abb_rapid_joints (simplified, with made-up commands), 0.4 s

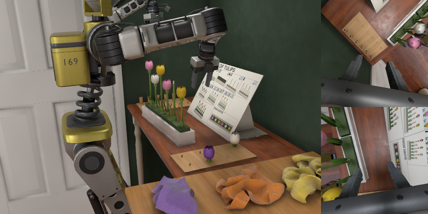R joints 100 8 -108 80 -67 62 -29, 449 70 224, -6 28 -96, 100 9 -3, 56. L joints 109 80 -82 86 -84 114 -45, 381 488 392, 5 -7 -100, -81 -59 0, 52. Torso joints 448. Base. Camera -81 -1122 546, 27 91 -31, 96 -29 -4
T_ROB_R: MoveAbsJ [100.3,7.8,-107.6,80.3,-66.9,62.3,-29.4], v10, fine, tool0;
T_ROB_R: g_MoveTo 56.3;
T_ROB_L: MoveAbsJ [109.3,80.5,-81.8,86.5,-84.2,113.9,-45.3], v10, fine, tool0;
T_ROB_L: g_MoveTo 52.4;
Set_torso [448.2];
Set_base [0.0,0.0,0.0];

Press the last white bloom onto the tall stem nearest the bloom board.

T_ROB_R: MoveAbsJ [97.2,16.1,-113.8,81.4,-72.1,57.5,-23.2], v300, fine, tool0;
Set_base [-0.2,0.0,0.0];
